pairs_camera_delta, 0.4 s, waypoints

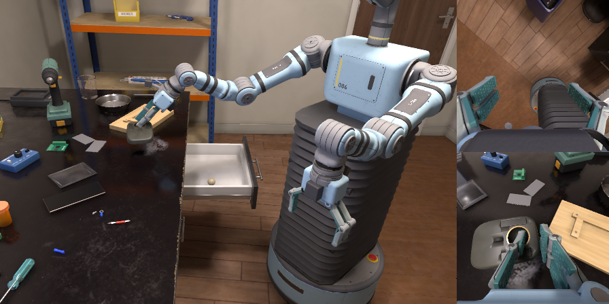R -304 -110 1194, -71 63 32, -7 -51 86, 26. L 200 170 786, -5 86 51, -66 -41 63, 120. Camera 1355, 5 -86 -51

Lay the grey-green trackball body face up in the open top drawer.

R: position x=+121 y=-33 z=+74 rotation rx=-0.8 ry=+7.9 rz=+4.8 grip=-13 | L: position x=+0 y=+0 z=+0 rotation rx=-0.1 ry=+0.0 rz=+0.1
